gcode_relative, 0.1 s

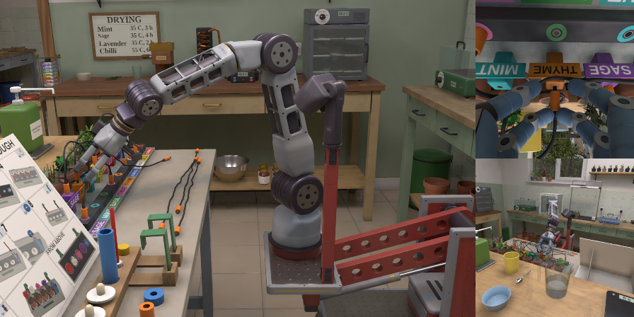R 873 213 896, 67 4 -74, -6 100 0, 29, tips 18 -22 146, 18 23 147, -18 9 144, -18 -9 144. Base. Camera 437 1382 1295, 3 -95 -30, -100 -2 -2

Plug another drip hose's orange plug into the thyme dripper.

G91 G1 X0.0 Y0.0 Z-3.0 A0.0 B0.0 C0.0 S29.1
